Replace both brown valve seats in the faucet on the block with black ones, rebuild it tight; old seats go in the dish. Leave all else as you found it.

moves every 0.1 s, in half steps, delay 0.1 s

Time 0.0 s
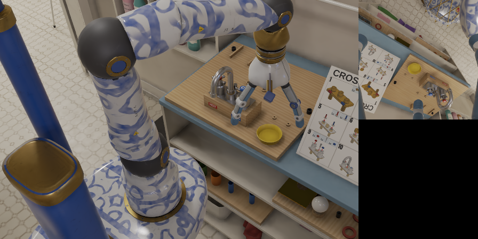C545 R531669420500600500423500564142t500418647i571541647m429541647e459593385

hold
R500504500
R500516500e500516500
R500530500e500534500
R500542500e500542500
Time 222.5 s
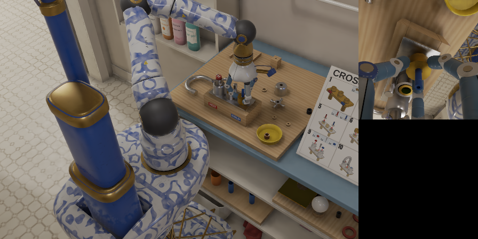C545 R528737508499600500424499435028t500479645i519512645m480511646e452649522

R499496499500470500500
R499496499500444500500
R497498500500416500500i470478476m537483474
R497496500500398500500
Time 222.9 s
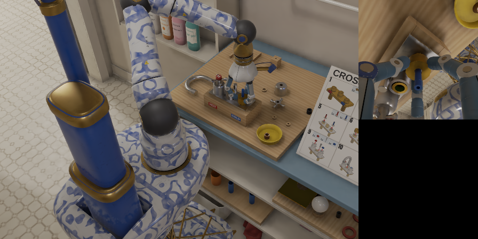C545 R528737508499600500456500410028t500479645i518512645m479511646e453644517

R499496499500394500500e515456453
R499498499500394500500
R499498499500392500500
R500496497500394500500
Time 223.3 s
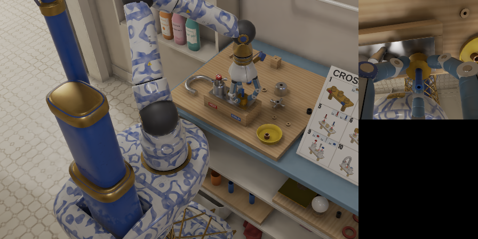C545 R527737508499600500536500407028t500478645i520510645m481512645e457634506

R501496499500396500500i466481475m533480475
R501498499500394500500e524470449
R501498499501394499500
R500496500500394500500
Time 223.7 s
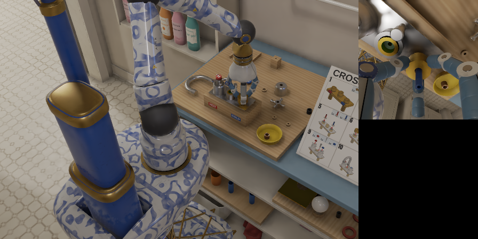C545 R527737508500600500592500462028t500478645i520511645m481511645e463627494

R501498499500394500500e525482460
R501498499500394500500
R500496500500394500500
R500498500500394500500
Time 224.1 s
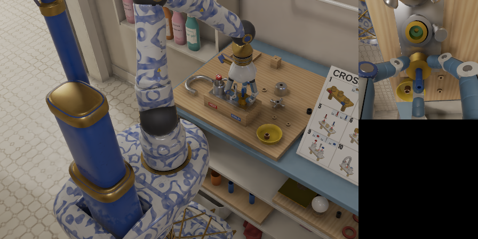C545 R528737508500600500591500542028t500479645i520511645m481511646e468623486

R500498500500394500500
R500498500500396500500
R500498500500394500500e510496487
R500498500500394500500
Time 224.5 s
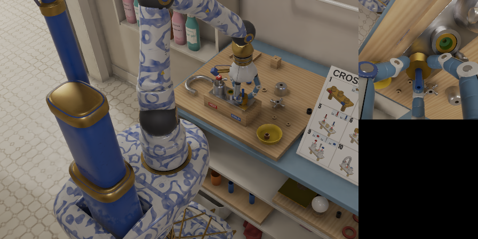C545 R528737508500600500532500595028t500479645i520511645m481511646e471622481

R500498500500394500500
R500498500500394500500
R500498500500396500500
R500498500500394500500
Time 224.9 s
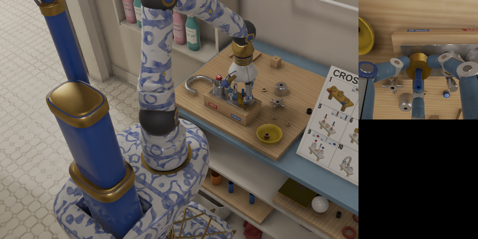C545 R528737508500600500454500589028t500479645i520511645m481511646e473621478

R500498500500394500500
R500498500500418500500
R500498500500462500500
R500498500500490500500
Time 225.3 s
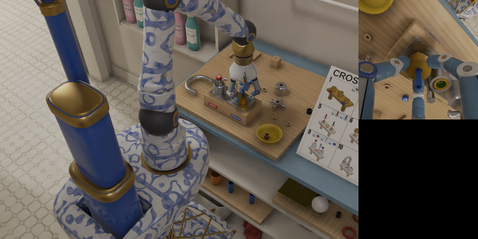C545 R528737508499600500413500549028t500479645i520511645m481511646e475621477

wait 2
Rt500515493i481490490m518488490
Rt500499500i499500500m501500500
Ri501500500m499500500
Rt500499500i501500500m499500500
Rt500499500i501501500m499500500
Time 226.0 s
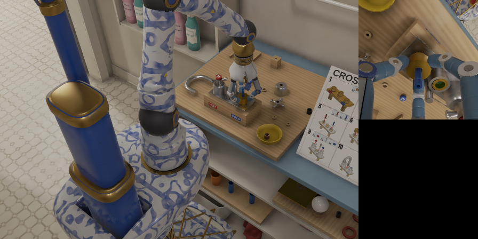C545 R528736508499600500413499548034t500475646i523512646m478513646e475621477

Rt500498500i501501500m499501500
Rm498501499
hold
Rt500499500i501501500m498501500
Rt500498500i501502500
R500496500500526500500t500498500i502502500
R500490500500570500500t500498501m499501501e487500502
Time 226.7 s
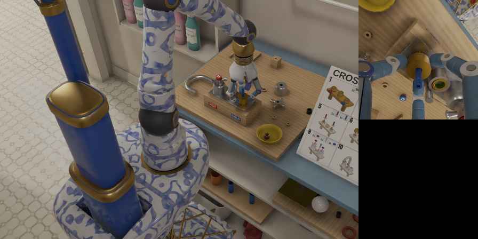C545 R528736508499600500417500555039t500473646i524514646m476514646e474621477

R500490500500600500500e486500503
R500494500500608500500e492500506
R500498500500610500500
R499500499500610500500
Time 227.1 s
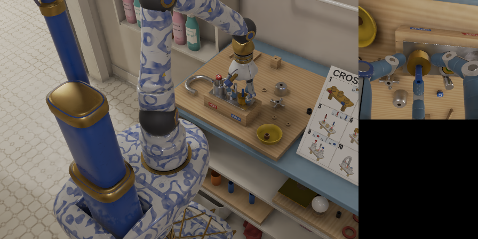C545 R528735508500600500482500598042t500471647i525514646m475515647e472621478

R499500499500608500500
R500500500501608501500
R500500500501610501500e489504520
R500500500500610500500
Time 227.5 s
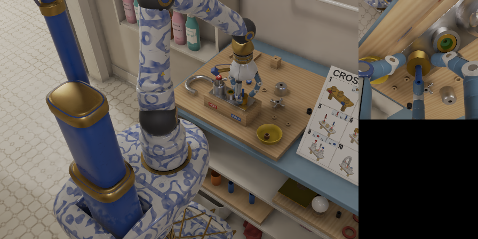C545 R528735508500600501562500579042t500471647i525514646m475515647e470622480

R499500501500608500500
R500500500500610500500
R501500499500610500500
R500500500500610500500e478514537
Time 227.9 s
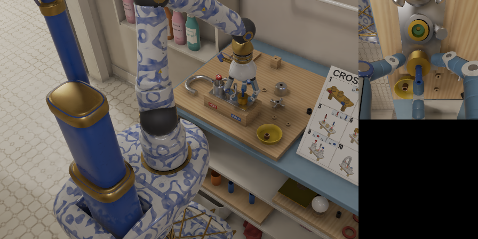C545 R528735508500600500600500507042t500471647i525514646m475515647e467623485

R500498500500610500500
R500498500500608500500
R500500500501608501500e473524551
R500500500500610500500
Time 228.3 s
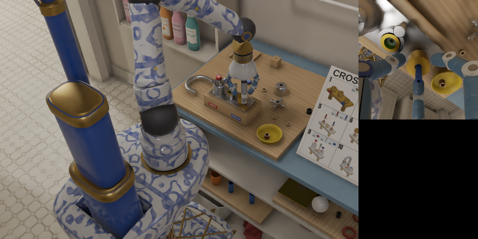C545 R528735508499600500571501430042t500471647i525514646m475515647e461627495

R500500500500610500500
R500500500500608500500
R500500500500608500500
R500500500500610500500
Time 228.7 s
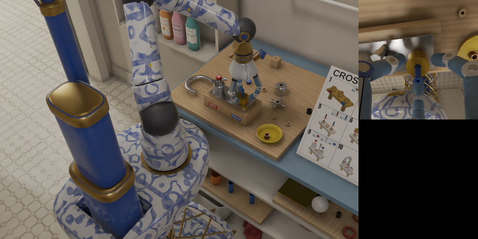C545 R528735508500600500496500400042t500471647i525514646m475515647e455635508

R501504499500610500500
R501510499500608500500
R500510500500584500500
R500506500500540500500
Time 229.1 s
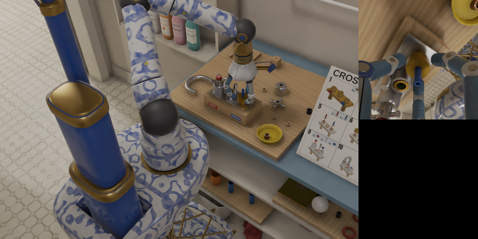C545 R528736508500600500427500431042t500471647i525514646m475515647e452645518

hold
hold
hold
Rt500506500i496498501m504497500
hold
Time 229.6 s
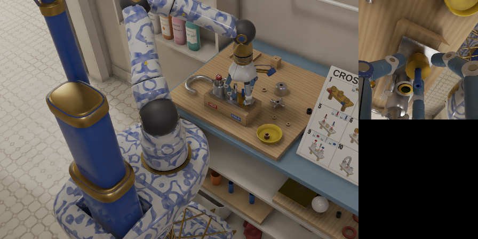C545 R528736508500600500425500434040t500473647i525514646m476514647e452646519

Rt500506500i496498500m505497500
Rt500501500i495497500m502499500
Rt500500499i495497499m500499499
Rt500506498i496497498m505496498
Rt500513495i488493494m514491494
Rt500517493i483490491m520489491
R500498500500476500500
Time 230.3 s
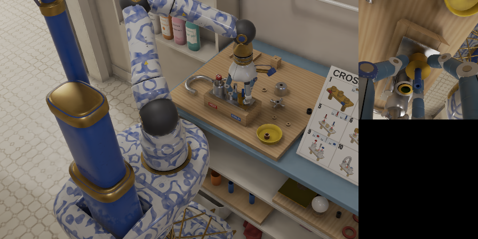C545 R528737508500600500425500434031t500477647i520511647m479512647e452646519

R500498500501430501500m518489491
R499498499501400501500e515458459
R499498499500390500500t500516493i482489490m519489490
R499498499499390499500t500518492i481488489m522488489
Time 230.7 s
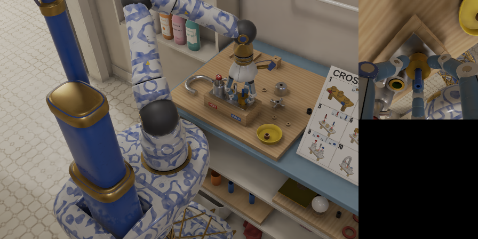C545 R528737508499600501471500404030t500477647i519512646m479511647e455638511

R499498499500390500500t500520491i478486487m524487487
R499498499500390500500t500521490i478486486m525487485
R499498499500390500500m525487486
R500498500500392500500
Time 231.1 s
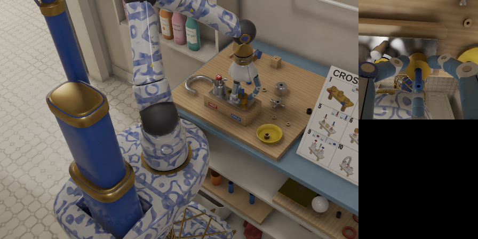C545 R528737508499600500553500415029t500478647i519511646m480511646e461629498

R501498499500392500500
R501498499501390499500e525478454
R501498499501390499500
R501498499500390500500
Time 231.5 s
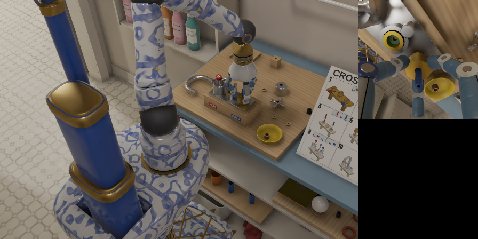C545 R528737508500600500599500483029t500478647i519511646m480511646e466624488

R501498499500392500500
R501498499500392500500
R501498499500390500500
R501498501500390500500e510498484
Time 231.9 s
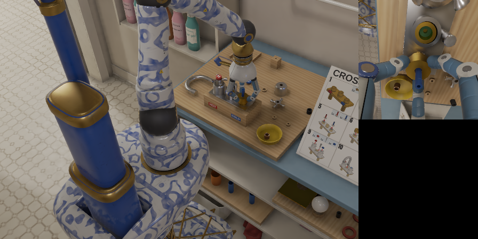C545 R528736508500600500578500562029t500478646i519511646m480512646e471622482

R501498501500392500500
R500498500500390500500
R501498499501390501500
R500498500501392501500
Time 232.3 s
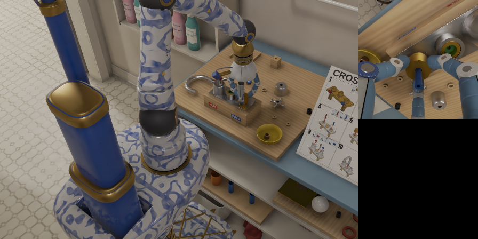C545 R528736508500600500505500600029t500478646i519512646m480512646e473622479

R500498500500392500500
R500498500501390499500
R500498500501390499500
R500498500500416500500
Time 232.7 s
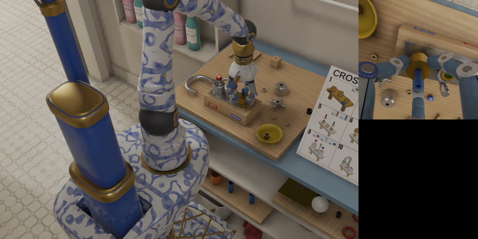C545 R528736508500600501429499571029t500478646i519512646m480512646e475621476

R499498501500460500500
R499498501500490500500t500518492i481486489m522488488
Rt500515493i484488491m519490490
Rt500518492i481487489m521488488
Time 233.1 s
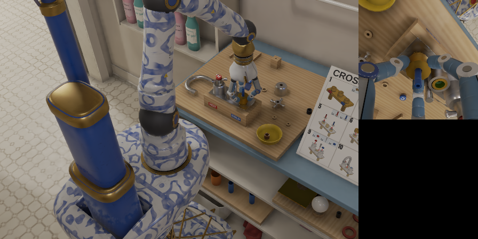C545 R528736508500600500412500548029t500478647i519511646m480512646e475621476

Rt500509496i490493495m511494495
Rt500501500i499500500m500500501
Rt500499500i500501500m499500500
Rt500499500i501501500m499501500
Rt500499499i501501499m499501499
Rt500498499i502501499m498502499
Rt500496500i504502500m497502500
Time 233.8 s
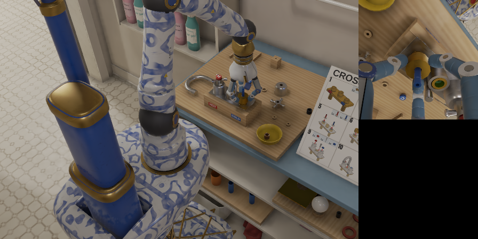C545 R528736508500600500412499548036t500474647i522513646m478513646e475621476

Ri503502500
Rt500498500
hold
R500498497500526500500e494500506
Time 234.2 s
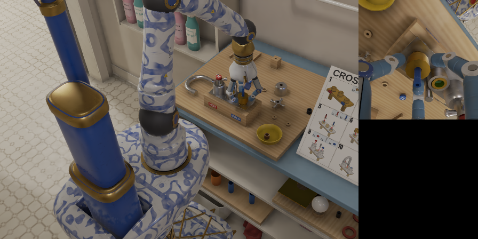C545 R528736508499600500412499548042t500471647i525514646m475514647e475621476

R501492499500570500500
R499492501500598500500
R500496500500608500500
R500498500499610501500i500500501
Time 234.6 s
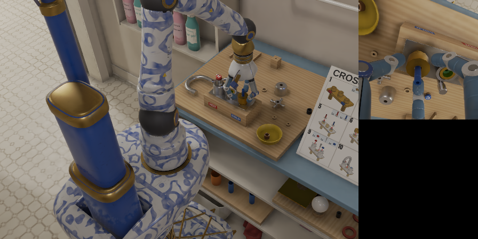C545 R528735508500600500461500592042t500471647i525515646m475514647e473621476

R500498500499610501500
R500500500500610500500e490502513
R500500500500610500500
R500500500500608500500
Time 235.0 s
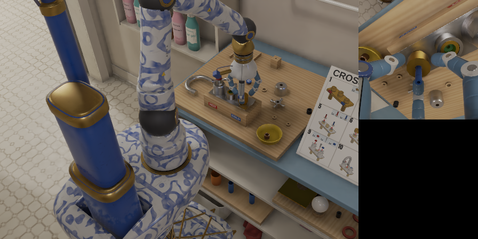C545 R528735508500600500543500590042t500471647i525515647m475514647e471621479

R500500500500610500500
R500500500500610500500e488504519
R500498500500610500500
R500500500500608500500
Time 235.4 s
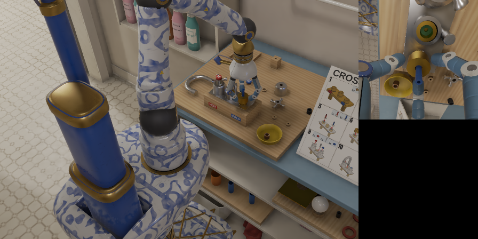C545 R528735508499600500596501528042t500471647i525515647m475514647e469622483

R501500499500608500500e481508529
R500500500500610500500
R500500500500610500500
R500500500500608500500e474518544
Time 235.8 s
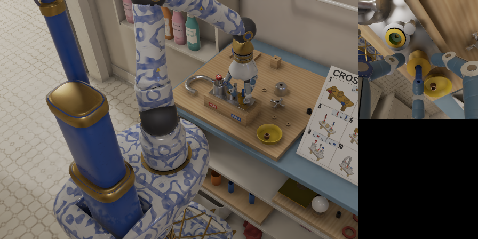C545 R528735508499600500584501446042t500471647i525515647m475514647e465625490

R500500500500608500500
R500500500500610500500
R499500499500608500500
R500500500500608500500
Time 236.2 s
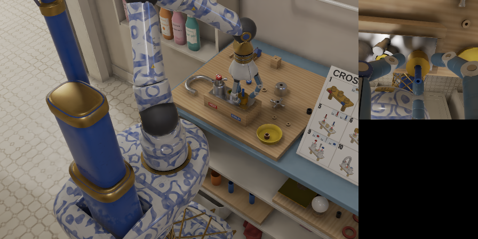C545 R528735508499600500516500401042t500471647i525515647m475514647e458630501

R500500500500608500500e473544563
R500502500499610501500
R500508500499610501500
R500508500500582500500
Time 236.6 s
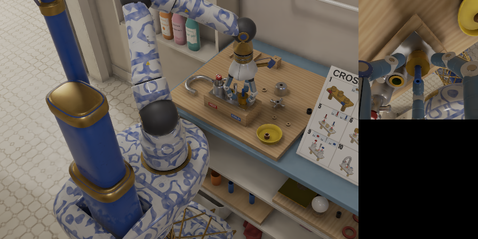C545 R528735508499600500437499422042t500471647i525515647m475514647e453641514

R499504499500538500500
hold
R500500500500500500500
hold
Rt500505500i495497500m505497500
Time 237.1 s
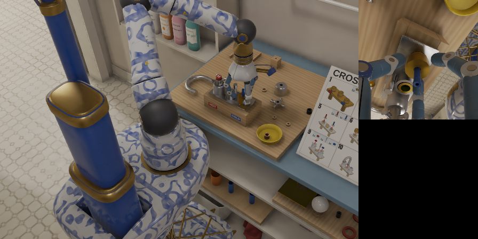C545 R528736508499600500425500434042t500471647i525515647m475514647e453643517

hold
Rt500505500i495497500m505497500
Rt500499500i495497500m505497500
Rt500501499i498499499m502499499
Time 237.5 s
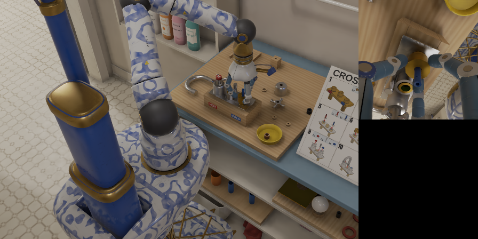C545 R528736508499600500425499434033t500474647i520512648m480512647e453643517

Rt500509497i489494495m510494495
Rt500517493i481489489m519489489
Rt500521491i475486485m524486486
R501498499500476500500
R503498500501430499500t500519491i477486486
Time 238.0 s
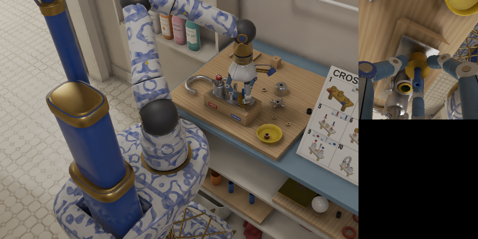C545 R528736508499600500430499428029t500477646i518512646m481510646e453642516

R503498500501400499500
R501498501500392500500i478484486m524489486
R501498501500390500500
R500498500501390499500
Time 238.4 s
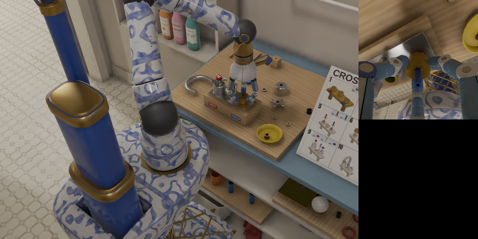C545 R528736508499600500503500400029t500477646i518512646m480510646e458633504

R500498500501390499500
R501498501500390500500
R501498501500392500500i478483486
R500498500501392499500e522480454
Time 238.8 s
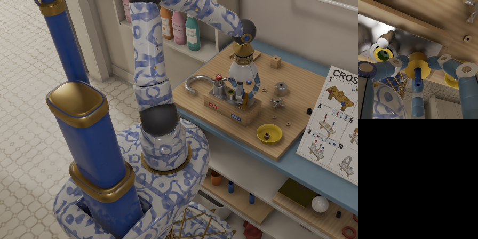C545 R528736508500600500576500436029t500477646i518512646m481510646e464626493

R500498500500390500500
R500498500500390500500m524490487
R500498500500390500500
R500498500500390500500
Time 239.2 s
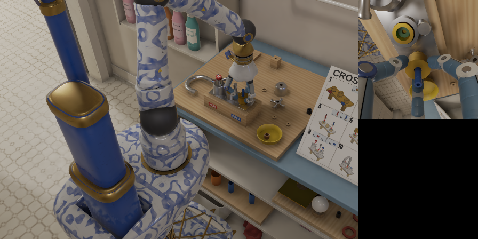C545 R528736508500600500599500514029t500477646i519512646m481510646e469623484

R500498500500390500500
R500498500499390501500
R500498500499392501500e507498490
R499498499500390500500i478483486
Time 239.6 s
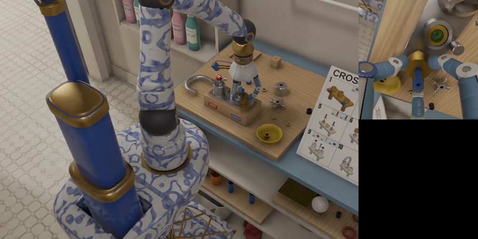C545 R528736508500600500555500583029t500477646i519512646m481510646e472622480

R499498499500390500500
R500498500500390500500
R500498500500390500500
R501498499499390499500
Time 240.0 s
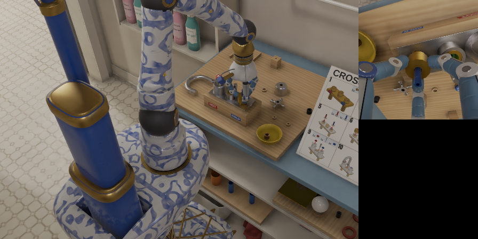C545 R528736508500600501474499597029t500477646i519511646m482511646e474621477

R501498499499390499500
R501498499499390499500
R501498499500416500500
R501498499500460500500
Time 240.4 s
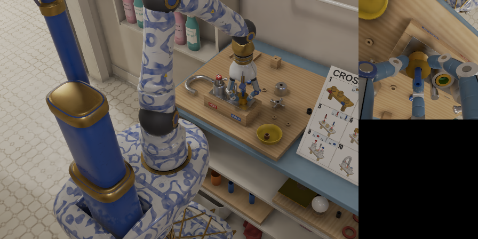C545 R528736508499600500414499552029t500477646i519512646m482511646e475621476

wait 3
Rt500514494i483487490m518492491
Rt500505498i494495497m506497497
Rt500499500i501500500m499500500
Rt500499500i501500500m499500500
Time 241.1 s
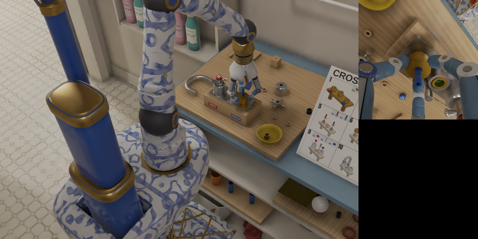C545 R528736508500600500412499548031t500476646i521513647m480512646e475621475

Rt500498500i501500500m499500500
Rt500498500i501500500m499501500
Rt500497500i502501500m498501500
Rt500498500i503501500
Ri502501500
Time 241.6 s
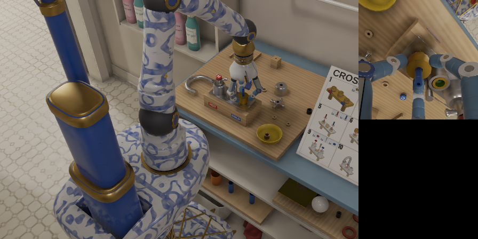C545 R528736508500600500412500548037t500473646i523514647m478513646e475621475

Ri502501500m498501500
R500498500500508500500t500499500m498501500
R500496500500546500500m498501500e492500506
R500494500500588500500
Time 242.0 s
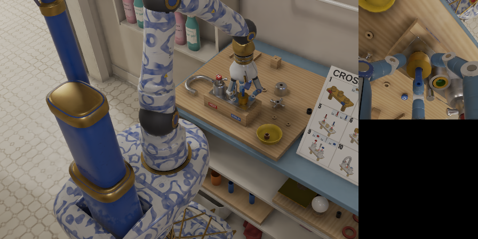C545 R528735508500600500421500561041t500472646i525515647m476514646e474621476

R500494500500606500500
R500498500500610500500m499500500
R500500500500610500500
R500500500500610500500
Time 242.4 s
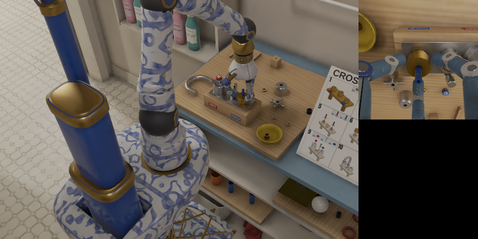C545 R528735508500600500491500600042t500471646i525515647m475514646e473621477

R500500500501610501500
R500500500501610501500e492502514
R500498500500610500500
R500498500500608500500
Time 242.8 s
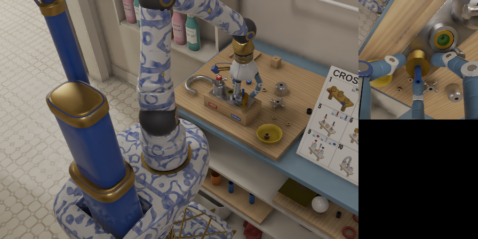C545 R528735508500600500569500572042t500471646i525515647m475514646e471621479

R500500497501608501500
R500500500501610501500e486506523
R500500500500610500500
R500500500500610500500
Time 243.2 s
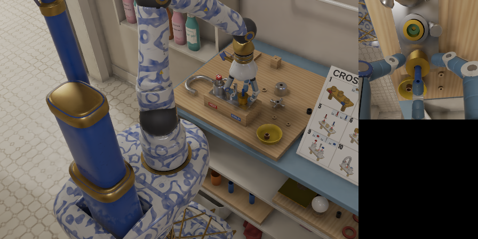C545 R528735508500600500600500497042t500471646i525515647m475514646e468623484

R500500500500610500500
R500500500500610500500e477514539
R500500500500610500500
R500500500500610500500
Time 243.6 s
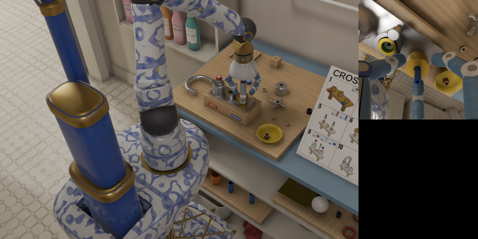C545 R528735508500600500563500423042t500471646i525515647m475514646e463625492

R500500500500608500500
R500500500500610500500
R500500500500610500500e470538560
R500500500500608500500
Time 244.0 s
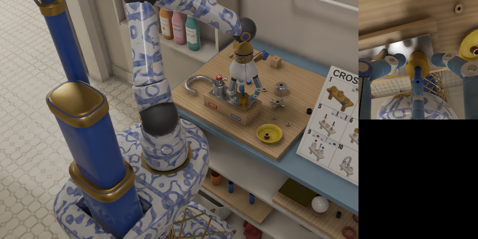C545 R528735508500600500485500401042t500471646i525515647m475514646e457632503

R500504500500608500500
R500506500501602501500
R500504500501562501500
R499502499500520500500
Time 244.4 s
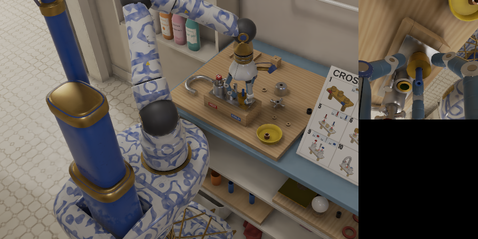C545 R528736508499600501425500433042t500471646i525515647m475514646e454640513

hold
R500500500500500500500
Rt500502500i497498499m502499500
Rt500504500i495497499m504498500
Rt500504500i495497500m504498500
